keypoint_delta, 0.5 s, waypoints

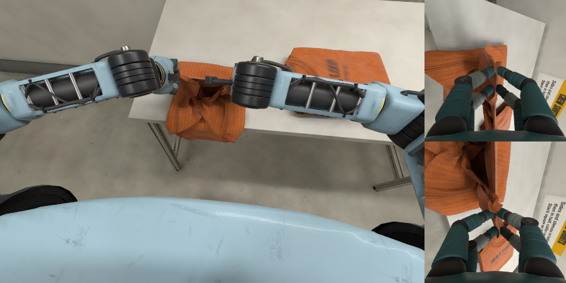R 84 423 365, 7 74 67, 7 -67 74, 1, tips 19 -8 129, 19 9 131, -19 14 130, -19 -2 130. L -117 422 387, 7 74 67, 8 -67 74, 0, tips 19 9 132, 19 -6 132, -19 -9 131, -19 7 132. Base. Head 6 66. Camera 1390, 0 91 41, 100 0 0

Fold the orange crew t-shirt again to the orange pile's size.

R500500501501498503500504496t500517491i500469480m500471484r500527481 L500500501500501499500501499t500477487i500533478m500530480r500467477 B500500500 E500500
